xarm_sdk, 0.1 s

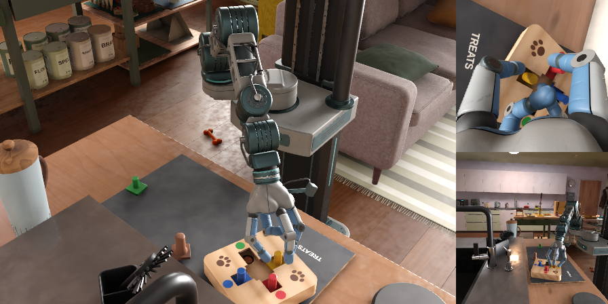R 527 347 858, 31 46 -83, 88 -46 7, 38, tips 0 -29 157, 48 0 158, 0 28 158, 23 0 98. Camera 1205 759 1712, -62 -51 -59, -64 77 0
arm.set_servo_cartesian([527.1, 347.4, 857.8, 175.1, -33.3, 64.9])
arm.set_gripper_position(200)
arm.move_thumb(0.0, -28.8, 157.3)
arm.move_index(47.8, 0.0, 157.7)
arm.move_middle(0.0, 27.9, 157.7)
arm.move_ring(23.5, 0.0, 98.3)

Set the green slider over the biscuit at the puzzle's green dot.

arm.set_servo_cartesian([527.0, 335.3, 874.7, 175.6, -33.5, 60.6])
arm.set_gripper_position(197)
arm.move_thumb(0.0, -28.7, 157.4)
arm.move_index(47.6, 0.0, 157.6)
arm.move_middle(0.0, 27.5, 157.9)
arm.move_ring(23.4, 0.0, 98.7)
